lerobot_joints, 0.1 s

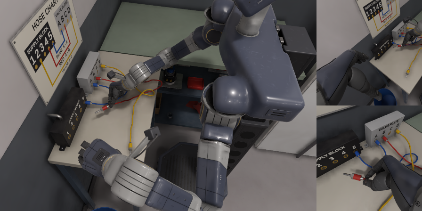R joints 11 42 -67 99 8 -100 124, 493 16 96, 26 49 -83, 59 -76 -26, 0, tips 16 36 126, 17 53 126, 6 45 62, -10 43 56, -22 42 51. L joints 84 67 -37 101 99 -104 -8, 377 369 324, 3 -27 -96, -91 40 -14, 96, tips 15 12 123, 21 -106 124, 4 -106 125, -13 -107 122, -28 -104 102. Torso joints 632. Base. Camera 236 620 909, 4 -61 -79, -99 -13 5
{"right_j1.pos": 10.6, "right_j2.pos": 42.0, "right_j3.pos": -66.8, "right_j4.pos": 99.1, "right_j5.pos": 7.7, "right_j6.pos": -99.9, "right_j7.pos": 124.3, "right_grip.pos": 0, "right_thumb_x.pos": 16.5, "right_thumb_y.pos": 36.5, "right_thumb_z.pos": 125.7, "right_index_x.pos": 16.7, "right_index_y.pos": 52.9, "right_index_z.pos": 126.1, "right_middle_x.pos": 6.4, "right_middle_y.pos": 45.1, "right_middle_z.pos": 62.4, "right_ring_x.pos": -10.2, "right_ring_y.pos": 43.3, "right_ring_z.pos": 55.7, "right_little_x.pos": -21.8, "right_little_y.pos": 41.6, "right_little_z.pos": 50.7, "left_j1.pos": 83.9, "left_j2.pos": 67.2, "left_j3.pos": -36.8, "left_j4.pos": 100.6, "left_j5.pos": 98.7, "left_j6.pos": -103.8, "left_j7.pos": -7.5, "left_grip.pos": 100, "left_thumb_x.pos": 15.1, "left_thumb_y.pos": 12.0, "left_thumb_z.pos": 123.1, "left_index_x.pos": 21.1, "left_index_y.pos": -105.7, "left_index_z.pos": 124.2, "left_middle_x.pos": 4.0, "left_middle_y.pos": -106.2, "left_middle_z.pos": 125.3, "left_ring_x.pos": -12.5, "left_ring_y.pos": -106.9, "left_ring_z.pos": 121.5, "left_little_x.pos": -28.1, "left_little_y.pos": -104.4, "left_little_z.pos": 102.2, "t1.pos": 631.8, "forward.pos": 0.0, "left.pos": 0.0, "turn_left.pos": 0.0}

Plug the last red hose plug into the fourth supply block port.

{"right_j1.pos": 6.7, "right_j2.pos": 42.5, "right_j3.pos": -62.3, "right_j4.pos": 95.7, "right_j5.pos": 8.3, "right_j6.pos": -102.2, "right_j7.pos": 130.3, "right_grip.pos": 0, "right_thumb_x.pos": 17.5, "right_thumb_y.pos": 61.7, "right_thumb_z.pos": 116.2, "right_index_x.pos": 20.7, "right_index_y.pos": 29.3, "right_index_z.pos": 115.4, "right_middle_x.pos": 6.4, "right_middle_y.pos": 45.2, "right_middle_z.pos": 62.4, "right_ring_x.pos": -10.4, "right_ring_y.pos": 43.5, "right_ring_z.pos": 55.5, "right_little_x.pos": -21.2, "right_little_y.pos": 40.9, "right_little_z.pos": 51.0, "left_j1.pos": 83.9, "left_j2.pos": 67.2, "left_j3.pos": -36.8, "left_j4.pos": 100.7, "left_j5.pos": 98.7, "left_j6.pos": -103.8, "left_j7.pos": -7.5, "left_grip.pos": 100, "left_thumb_x.pos": 15.1, "left_thumb_y.pos": 12.0, "left_thumb_z.pos": 123.1, "left_index_x.pos": 21.1, "left_index_y.pos": -105.7, "left_index_z.pos": 124.2, "left_middle_x.pos": 4.0, "left_middle_y.pos": -106.2, "left_middle_z.pos": 125.3, "left_ring_x.pos": -12.5, "left_ring_y.pos": -106.9, "left_ring_z.pos": 121.5, "left_little_x.pos": -28.1, "left_little_y.pos": -104.4, "left_little_z.pos": 102.2, "t1.pos": 631.7, "forward.pos": 0.0, "left.pos": 0.0, "turn_left.pos": 0.0}
